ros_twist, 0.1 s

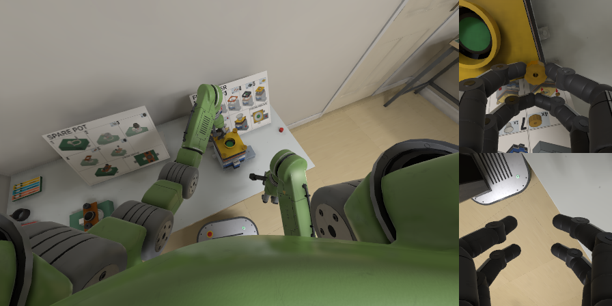R 237 -194 184, 0 0 -100, 95 -32 0, 37, tips 18 -27 146, 18 26 147, -18 26 146, -18 -26 146. L 548 -16 157, -1 0 -100, 4 100 0, 16, tips 19 16 145, 18 -16 145, -18 -5 141, -18 4 141. Base. Camera 93 -11 859, 44 -7 -89, -17 -99 0

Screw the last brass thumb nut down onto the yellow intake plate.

right_twist: {linear: {x: 0.000, y: 0.000, z: 0.000}, angular: {x: 0.00, y: 0.00, z: 0.00}}
right_gripper: {position: 0.037}
right_thumb: {thumb_x: 0.000, thumb_y: 0.000, thumb_z: 0.000}
right_index: {index_x: 0.000, index_y: 0.000, index_z: 0.000}
right_middle: {middle_x: 0.000, middle_y: 0.000, middle_z: 0.000}
right_ring: {ring_x: 0.000, ring_y: 0.000, ring_z: 0.000}
left_twist: {linear: {x: 0.000, y: 0.000, z: 0.000}, angular: {x: 0.00, y: 0.00, z: 0.00}}
left_gripper: {position: 0.008}
left_thumb: {thumb_x: 0.000, thumb_y: 0.111, thumb_z: 0.041}
left_index: {index_x: -0.010, index_y: -0.151, index_z: 0.071}
left_middle: {middle_x: 0.000, middle_y: -0.091, middle_z: 0.053}
left_ring: {ring_x: 0.000, ring_y: 0.091, ring_z: 0.052}
cmd_vel: {linear: {x: 0.000, y: 0.000}, angular: {z: 0.00}}
